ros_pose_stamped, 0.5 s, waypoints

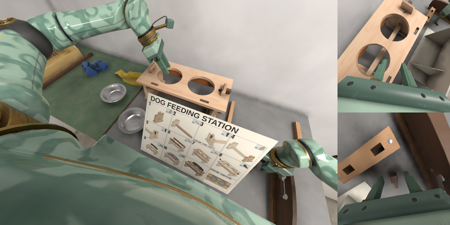R 359 -288 26, -1 0 -100, -32 -95 0, 55. L 504 220 263, 14 -45 -88, -94 -33 2, 38. Base. Camera 124 30 573, 48 23 -84, 43 -90 0
right_pose: {position: {x: 0.3593, y: -0.2877, z: 0.0261}, orientation: {x: -0.987, y: 0.162, z: 0.004, w: 0.001}}
right_gripper: {position: 0.0549}
left_pose: {position: {x: 0.5037, y: 0.2204, z: 0.2626}, orientation: {x: 0.794, y: -0.557, z: 0.194, w: 0.148}}
left_gripper: {position: 0.0378}
base: {forward: 0.0000, left: 0.0000, turn_left: 0.000}

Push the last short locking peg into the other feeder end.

right_pose: {position: {x: 0.3586, y: -0.2874, z: 0.0143}, orientation: {x: -0.987, y: 0.162, z: 0.003, w: 0.001}}
right_gripper: {position: 0.0149}
base: {forward: 0.0000, left: 0.0002, turn_left: 0.000}
